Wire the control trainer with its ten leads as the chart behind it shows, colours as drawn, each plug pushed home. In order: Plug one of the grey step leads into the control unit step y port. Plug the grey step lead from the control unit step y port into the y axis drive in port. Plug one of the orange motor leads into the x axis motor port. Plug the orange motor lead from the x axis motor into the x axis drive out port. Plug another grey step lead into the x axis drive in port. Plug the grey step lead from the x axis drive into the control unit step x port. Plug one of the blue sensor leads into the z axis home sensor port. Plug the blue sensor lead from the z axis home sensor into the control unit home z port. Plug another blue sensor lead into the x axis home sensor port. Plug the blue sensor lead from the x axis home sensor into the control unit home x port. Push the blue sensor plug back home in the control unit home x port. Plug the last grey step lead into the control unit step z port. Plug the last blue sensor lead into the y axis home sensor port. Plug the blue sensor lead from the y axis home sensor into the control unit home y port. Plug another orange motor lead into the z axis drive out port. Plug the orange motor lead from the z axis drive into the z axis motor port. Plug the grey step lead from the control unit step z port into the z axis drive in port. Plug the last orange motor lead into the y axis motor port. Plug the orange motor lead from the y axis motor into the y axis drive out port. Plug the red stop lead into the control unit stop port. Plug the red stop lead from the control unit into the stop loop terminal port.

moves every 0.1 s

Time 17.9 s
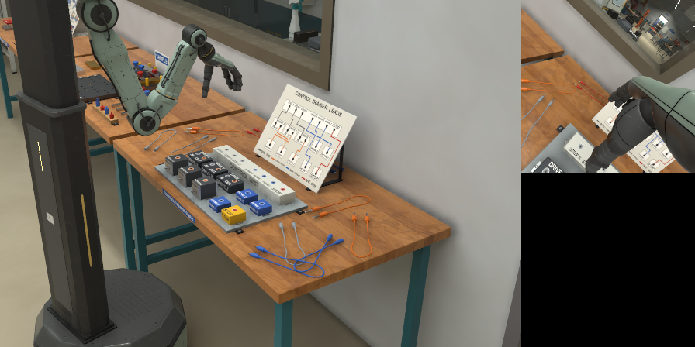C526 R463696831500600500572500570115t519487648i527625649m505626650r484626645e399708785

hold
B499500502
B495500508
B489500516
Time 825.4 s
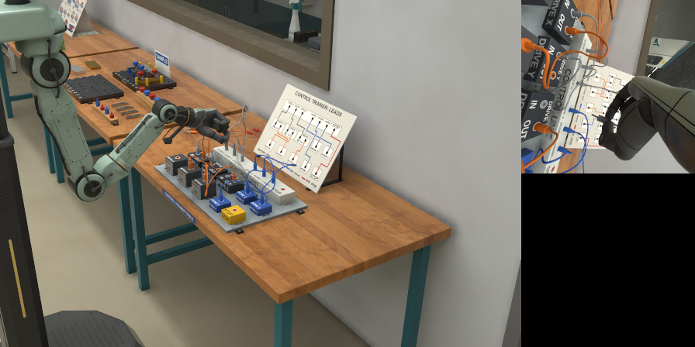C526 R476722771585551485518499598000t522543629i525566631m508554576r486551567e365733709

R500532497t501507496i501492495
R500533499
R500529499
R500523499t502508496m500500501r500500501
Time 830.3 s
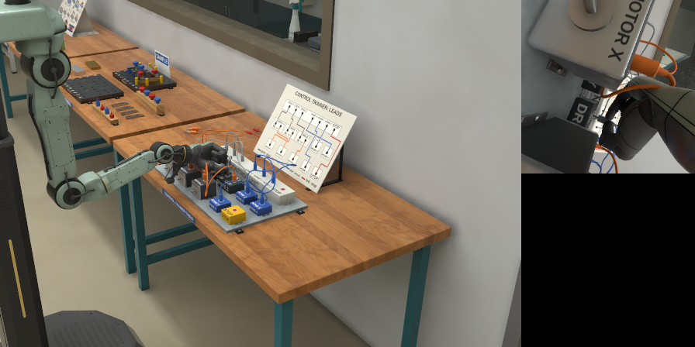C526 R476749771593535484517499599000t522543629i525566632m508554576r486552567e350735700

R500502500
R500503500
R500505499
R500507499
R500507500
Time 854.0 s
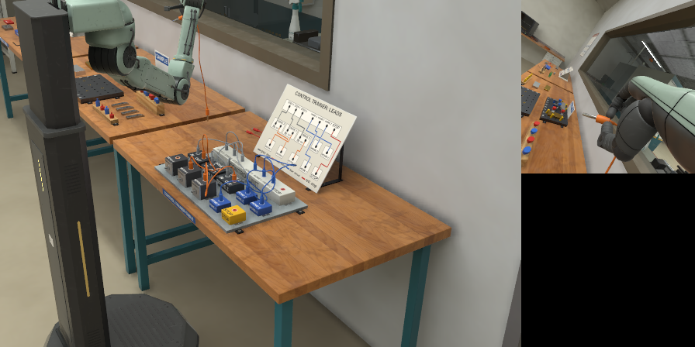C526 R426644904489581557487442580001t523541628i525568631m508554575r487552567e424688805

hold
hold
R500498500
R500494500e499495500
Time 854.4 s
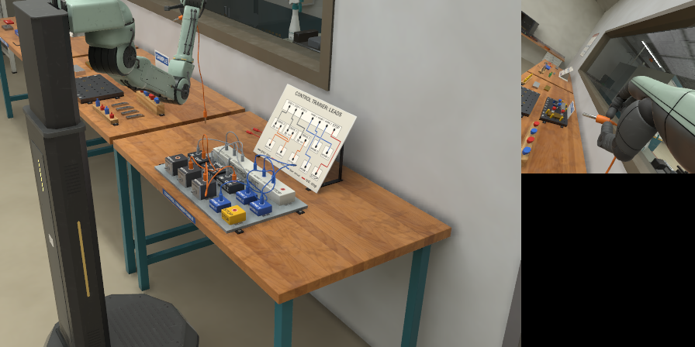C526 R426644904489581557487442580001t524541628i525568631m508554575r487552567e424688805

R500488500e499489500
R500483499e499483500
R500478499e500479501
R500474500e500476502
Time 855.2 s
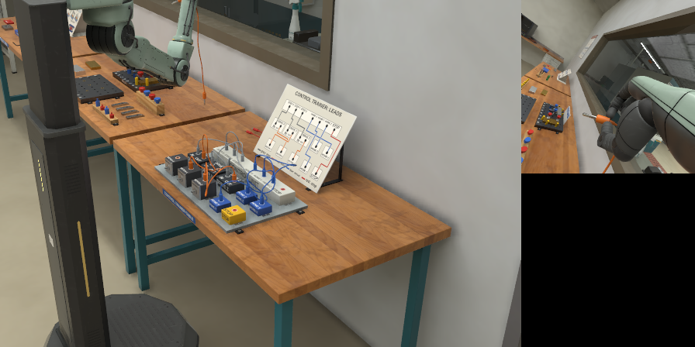C526 R426626904489581557487442580001t524541628i525568631m508554575r487552567e424671806

R500480499e499481500
R500479499e500480500
R500479500e499480500
R500480500e499480500
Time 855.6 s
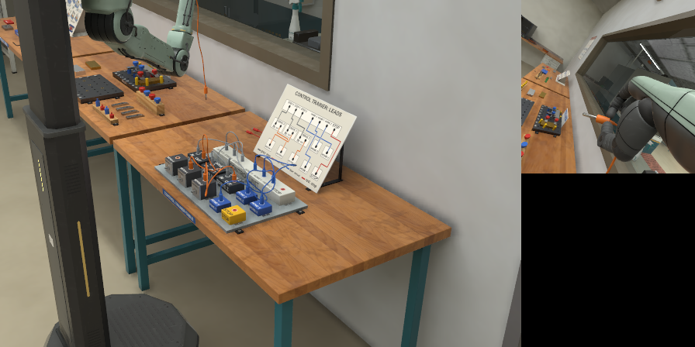C526 R426617904489581557487442580001t524541628i525568631m508554575r487552567e424662806

R500481500e499481500
R500481500e499481500
R500480499e500480500
R500480499e499480500
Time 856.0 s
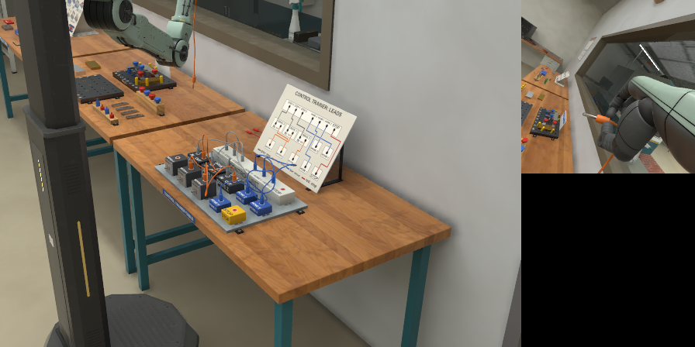C526 R426608904489581557487442580001t524541628i525568631m508554575r487552567e424653806

R500484500e499483498
R500490500e498488498
R500496500
hold
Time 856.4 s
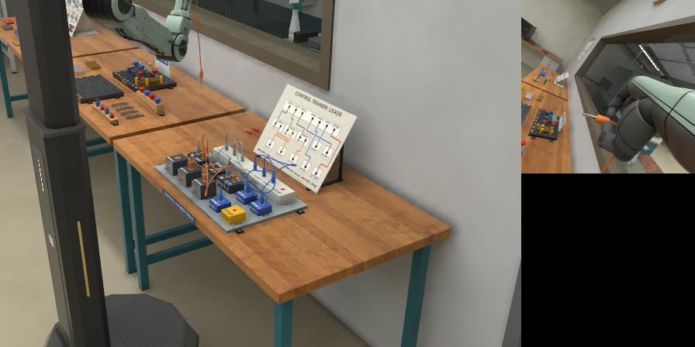C526 R426604904489581557487442580001t524541628i525568631m508554575r487552567e424648805

hold
hold
hold
hold
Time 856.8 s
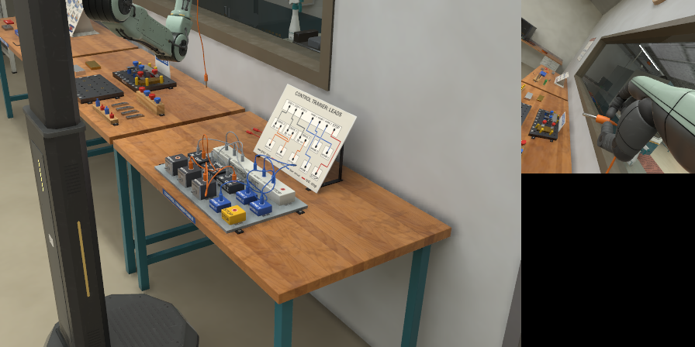C526 R426604904489581557487442580001t524541628i525568631m508554575r487552567e424648805

R499502500t501507497m500500501r500500501
R498505500499500500500t501508496i501494497
R497510498498500501500
R495516496497500501500t501508496i501493497
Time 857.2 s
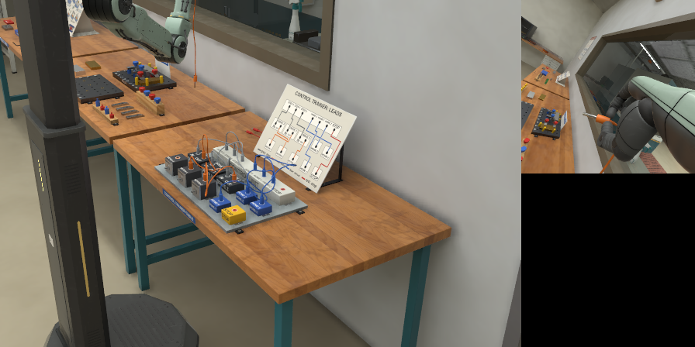C526 R425608904488582555487444582001t524541628i525568631m508554576r486552568e423649805

R492524494496499501500
R489530492495499501500
R488536490493499501500
R487540490492499501500
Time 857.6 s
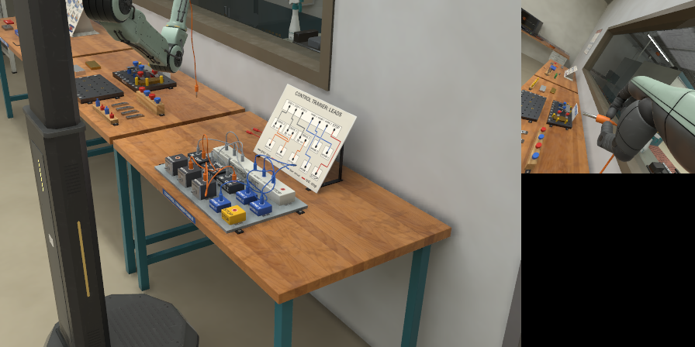C526 R420622900487587548487451586001t524541628i524568631m508554576r486552568e419656800

R487542490491498502500t501510495i501492496
R487543489490498502500t501508496i501493497
R488544490488499502500t501510495i501492496
R489545490487499503500t501508496i501493497
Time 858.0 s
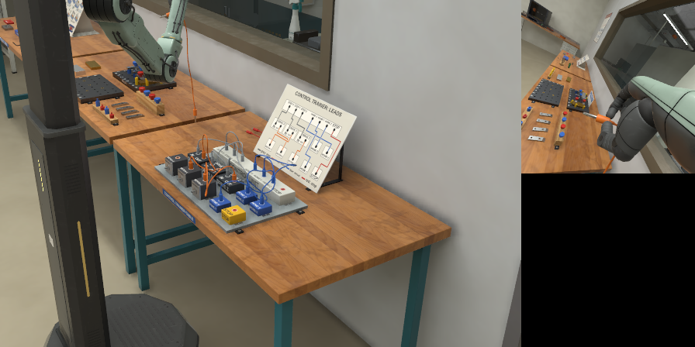C526 R415640895483592535486462592001t524541628i524568631m508554576r486552568e415664795

R491544490487499503500t501510495i502492496
R494542488488500502500t501511494i502490495
R497538482489500501500t501513494i502488495
R499534476491501501500t501512494i501489495r500500499
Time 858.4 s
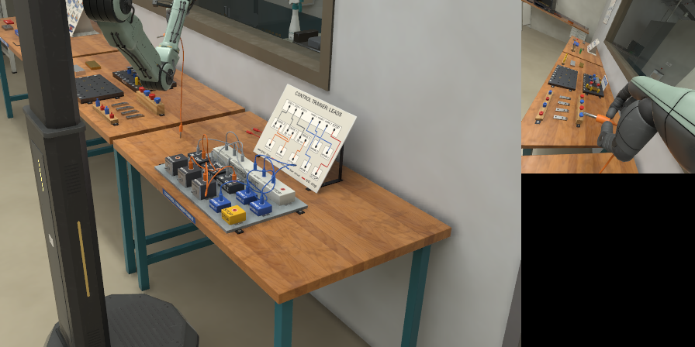C526 R412661887480597517487481597001t524541628i524568631m508554576r486552568e412669790

R500530469493502500500t501510495i501492496m500500499
R500527463495502500500t501509496i501493497
R501526461495503500500t501510495i502492496
R501527461495503500500t501512494i502490495
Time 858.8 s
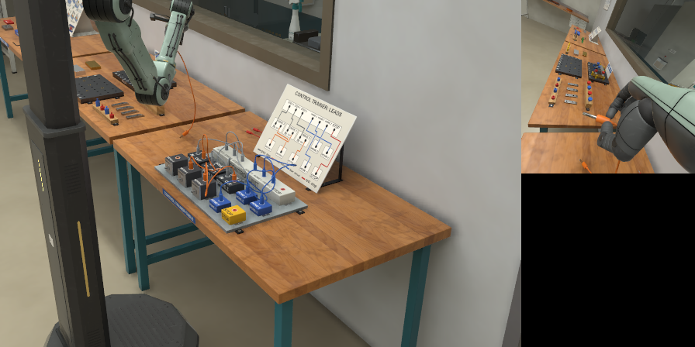C526 R412673871481598510491488599001t524541628i525568632m508554575r486552567e410679778

R501529463494502500500t501513493i502489494
R502529464493502500500t501515492i502487493
R502526465493502498500t502516491i503486492
R502523466494502496500t502517491i503485492
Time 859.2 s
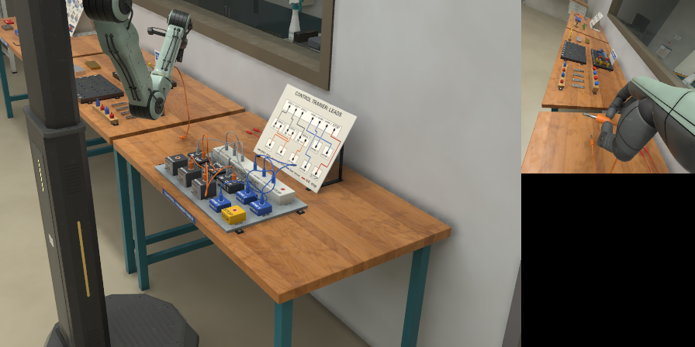C526 R413685854483598502495497600001t524541628i526568632m508554575r486552567e406686764

R503518469496502492500
R504513471498501489500i501485491
R504509472499500486500
R504508473499500483500
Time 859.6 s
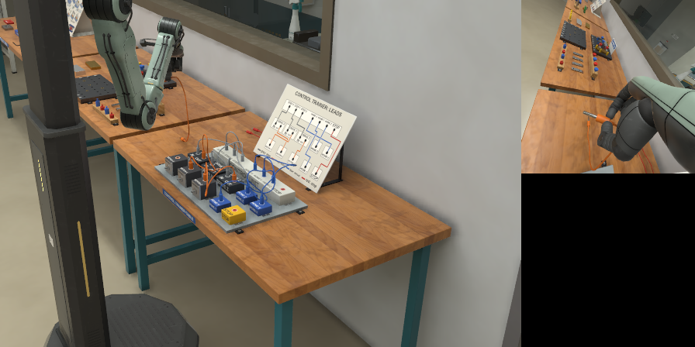C526 R416691842501600501496499600000t524541629i524568632m508554575r486552567e401691753

R504507473499500482500
R505507473500500482500
R505508473500500482500
R504509473500500482500
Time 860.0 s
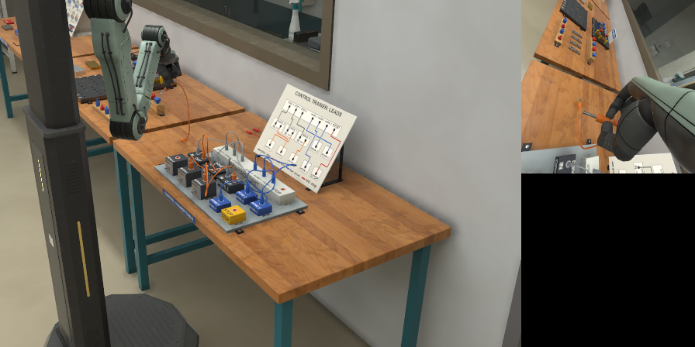C526 R419694830528596501497500600000t524541629i524568632m508554575r486552567e395694738

R504510473500500482500
R505511473500500482500t502515492i503487493
R505512472500500482500t502516491i503486492
R505513472500500482500i502485491
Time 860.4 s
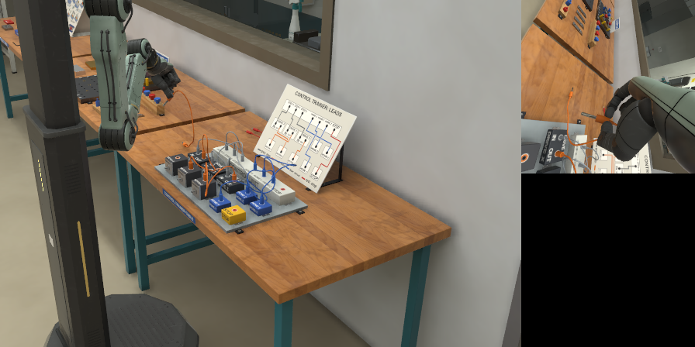C526 R423699817552585501497500600001t524541629i528568632m508554575r486552567e390695718

R504514473500500482500t501515492i500486492
R504516474500500482500t501516491i499485491
R504519475501500482500t502517490
R504522476501499483500
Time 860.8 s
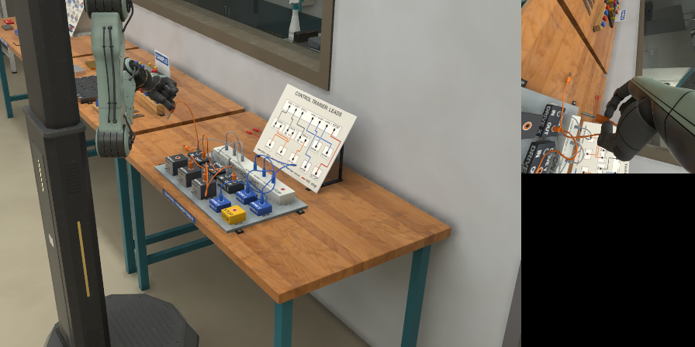C526 R425706806573568502497500600000t524541629i528568632m508554575r486552567e393691696

R504527478500499484500
R503531481500500485500
R502534486500500489500
R502534490500500492500
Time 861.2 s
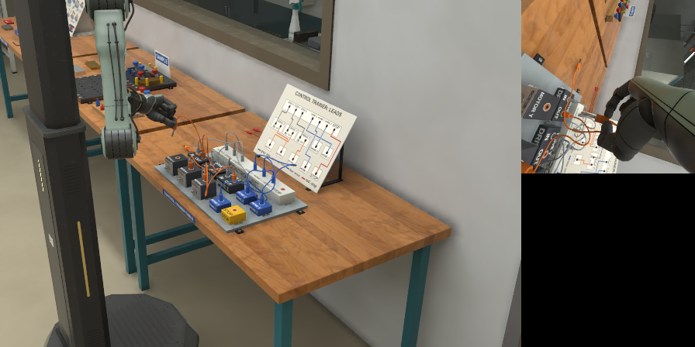C526 R427719799585552503497500600000t524541629i528568632m508554575r486552567e400686683

R501530495
R500525498500500499500
R500516499
R500509499t502513493i498488493
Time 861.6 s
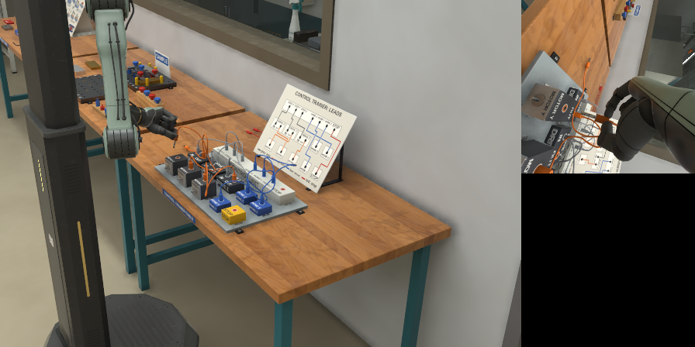C526 R428728798587550503497500600000t524541629i528568632m508554575r486552567e401686683

R500505500t502511494i498489494
Rt502508496i499493496
Rt501509495
Rt501508496i501494497
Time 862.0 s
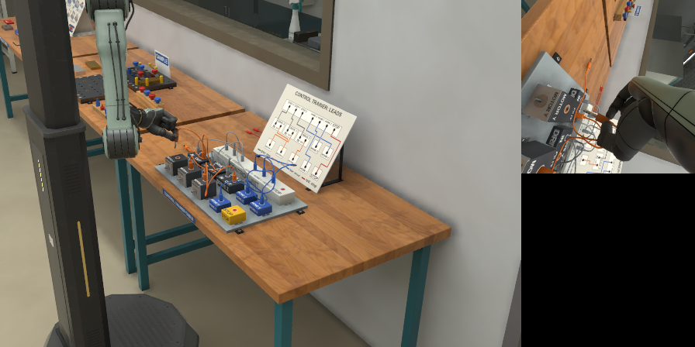C526 R428729798586550503497500600001t524541629i524568632m508554575r486552567e401686683

hold
hold
R500503500499500498500
R499506500499500495500
R499510500498500492500
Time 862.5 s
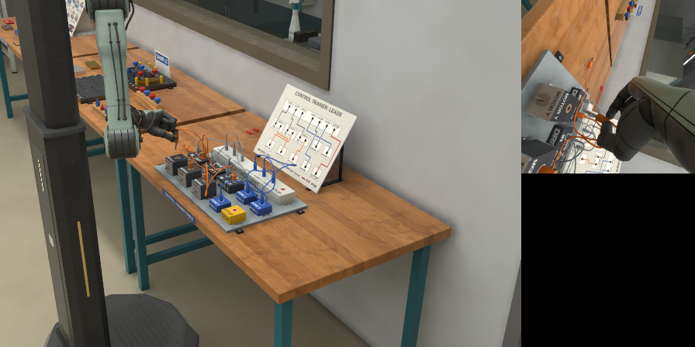C526 R428730798588547502497501600001t524541629i524568632m508554575r486552567e402686684

R500513500497500490500t501509495i501493496m500500501
R500514500497500490500t501508496i501494497
R499513500498500492500t501510495i501492496
R499509500499500495500t501511494i502490495
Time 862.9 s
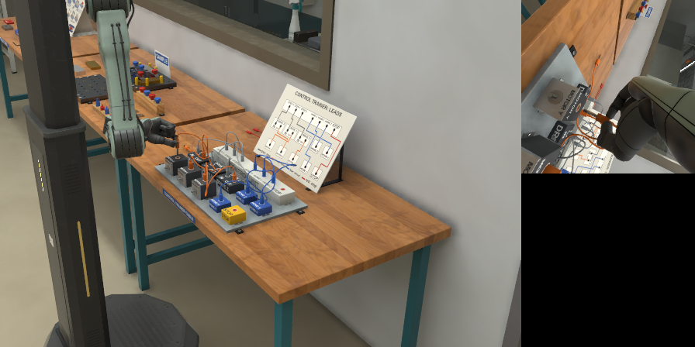C526 R428735797594534501497505600001t524541628i524568631m508554576r486552567e404688688

R499504500t501513493i502489494
R500502500t501512494i502490495
Rt501508496i501493497m500500499
hold
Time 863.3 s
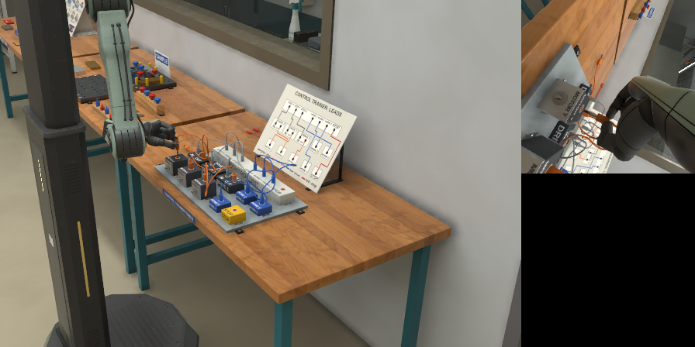C526 R428736797594533501497505600001t524541628i524568631m508554576r486552567e404688689

hold
hold
hold
R500501500501500500500
R500502500
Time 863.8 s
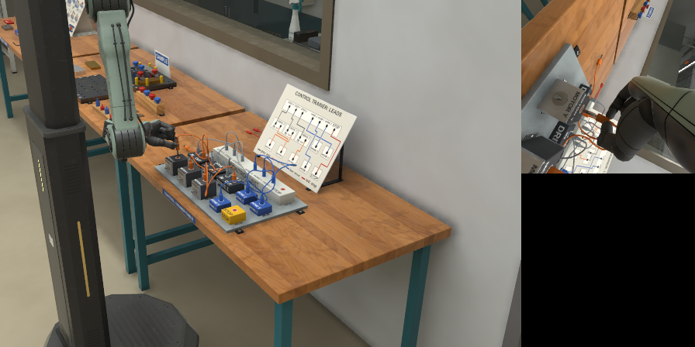C526 R428737797594533501497504600001t524541628i524568632m508554575r486552567e404688689

R500503500
R500504500
R500504500
R500503500
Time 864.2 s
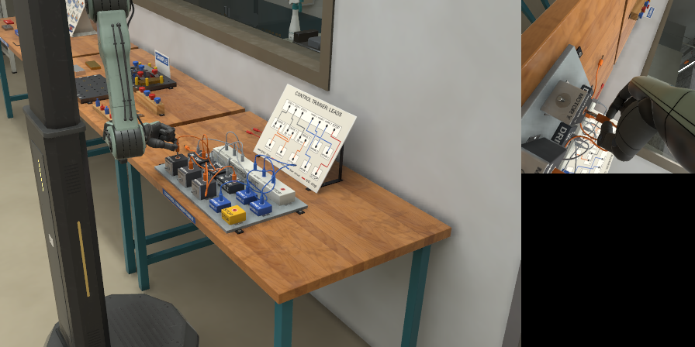C526 R428738797594533501497504600001t524541628i524568632m508554575r486552567e404688690

R500503500
R500502500
R500501500
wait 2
R500501500
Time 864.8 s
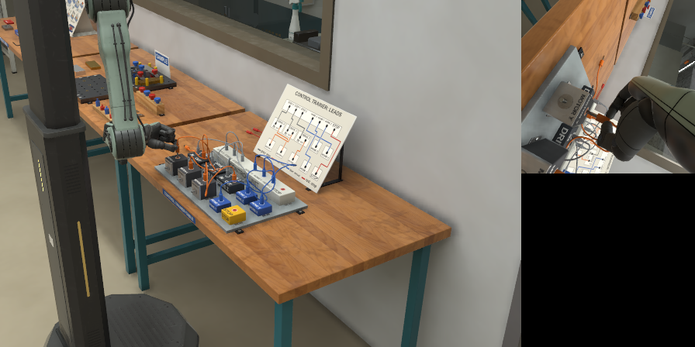C526 R428739797594533501497504600001t524541628i524568632m508554575r486552567e404688690

R500502500
R500503500
R500505500
R500507500
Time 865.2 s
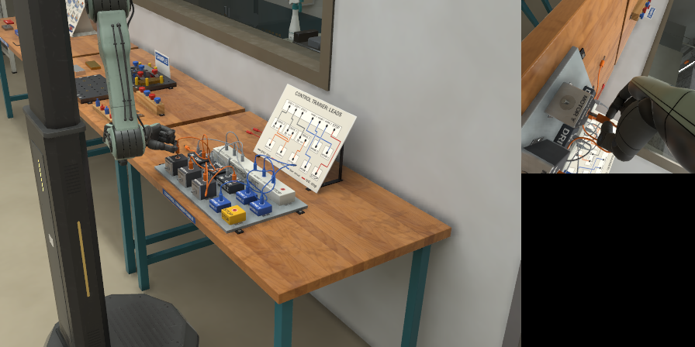C526 R428740798594533501497504600001t524541628i524568632m508554575r486552567e404688690

R500508500t501510495i502492496m500500501
R500507500t501511494i502490495r500500501
R500505500t501513494i502488494
Rt502514493i502487493
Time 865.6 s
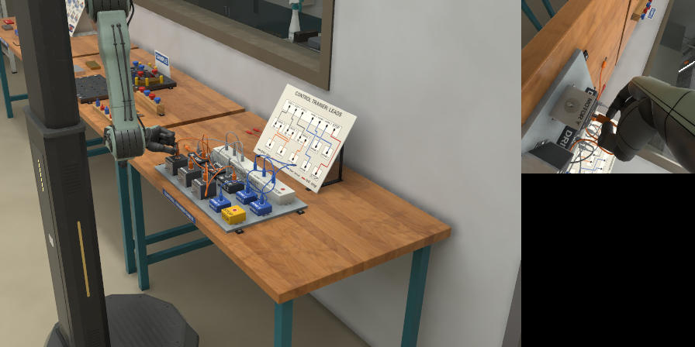C526 R427742798594533501497504600000t523541628i524568632m508554576r486552567e404689691

Rt503516492i503486492
Rt503516491i503485491
hold
Ri501484490
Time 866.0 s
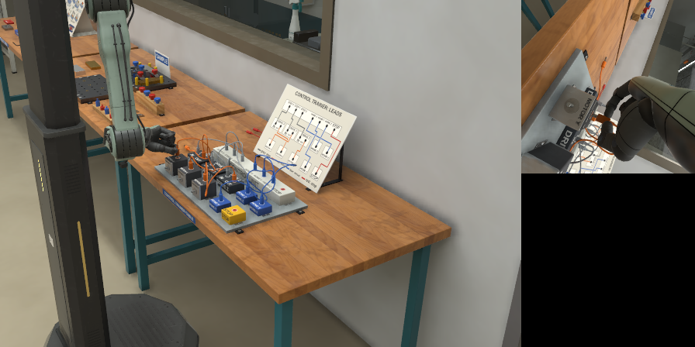C526 R427742798594533501497504600001t524541628i529568633m508554576r486552568e404689691

hold
Rt502513493i498486491
R500502499t500504498i498494497
R500500500t501500500i501500500
